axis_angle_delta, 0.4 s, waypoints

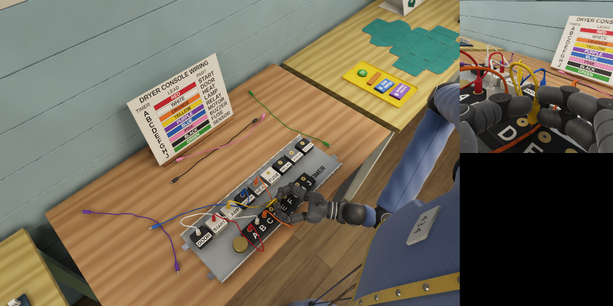R 432 -265 75, 96 26 -10, 27 -95 12, 4, tips 0 -16 159, 15 9 160, -15 12 160. Base. Camera 307 243 1031, 31 -52 -80, -87 -49 -2

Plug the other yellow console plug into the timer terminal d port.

position: 0.8 1.4 0.2; rotation: 0.57 0.09 -0.82 0.1; gripper: 0.0; thumb: 0.0 0.4 -0.2; index: 0.0 -0.2 -0.1; middle: 0.0 -0.4 -0.2
base: 0.0 0.0 0.0
